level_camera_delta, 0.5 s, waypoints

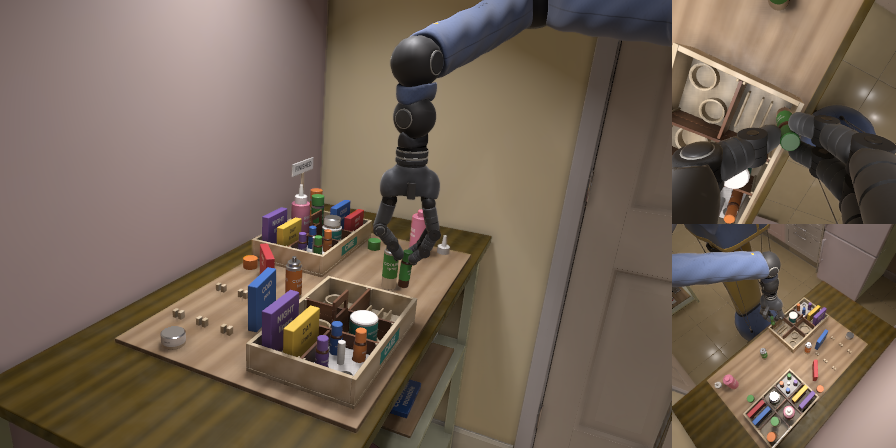R 157 395 969, 3 100 1, 100 -3 -6, 5, tips 0 -13 176, 15 14 177, -15 16 178. Base. Camera 568, 2 34 94, 100 -5 0

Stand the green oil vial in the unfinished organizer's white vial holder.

R408473325497476498495t500508496i500495498m500491496
